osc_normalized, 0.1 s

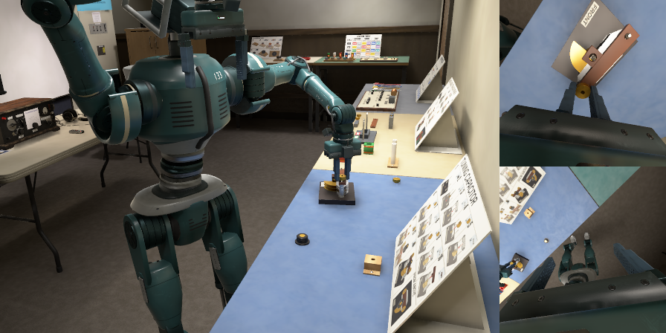R 393 -137 510, 0 0 -100, 0 -100 0, 110. L 224 465 94, 0 0 -100, 44 90 0, 25. Base. Camera 1083 -634 631, -73 60 -34, 65 76 -4

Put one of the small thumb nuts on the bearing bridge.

[0.000, 0.000, 0.000, 0.000, 0.000, 0.000, -1.00, 0.000, 0.000, 0.000, 0.000, 0.000, -0.345, 0.99, 0.000, 0.000, 0.000]
